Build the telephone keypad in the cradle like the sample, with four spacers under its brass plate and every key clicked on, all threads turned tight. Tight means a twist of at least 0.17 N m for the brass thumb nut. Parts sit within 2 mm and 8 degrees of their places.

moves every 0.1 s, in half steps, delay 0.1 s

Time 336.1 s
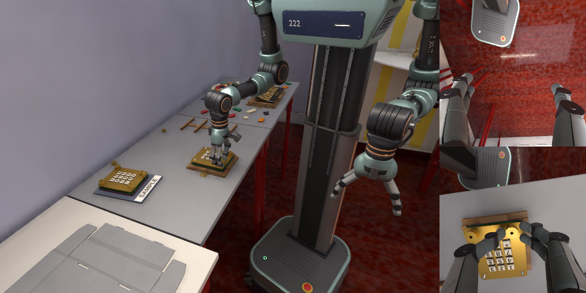C533 R494644454500600500470500405023t500480645i512519646m488519647e549579511 L588629378500600500586500448126t500575645i512426647m488426647e645576433

R500498502502386500500
R502498500500388500500
R502498500500388500500
R502500500500388500500
R500500500500390500500
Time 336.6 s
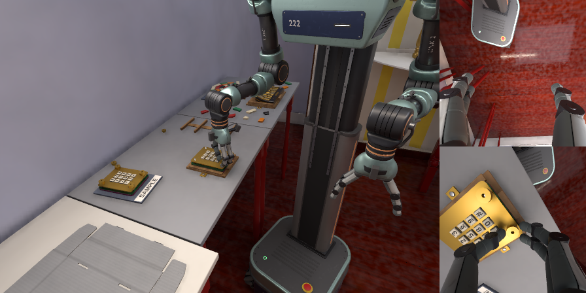C533 R494644454500600500569500428022t500480645i512519646m488519647e549579511 L588629378500600500586500448126t500575645i512426647m488426647e645576433

R500498500500388500500
R500498500500386500500
R502500502500386500500
R502500502500388500500
R500498500500390500500
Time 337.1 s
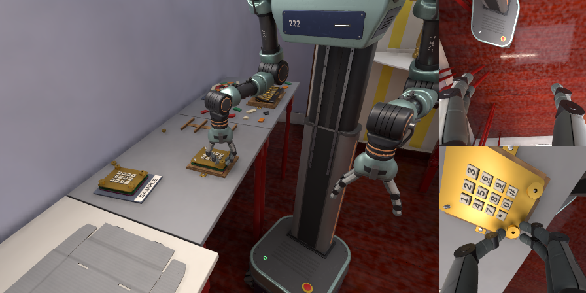C533 R494644454500600500597500526022t500480645i512519646m488519647e549579511 L588629378500600500586500448126t500575645i512426647m488426647e645576433

R500498500500422500500
R500498502500468500500
hold
R502500500
R502500500
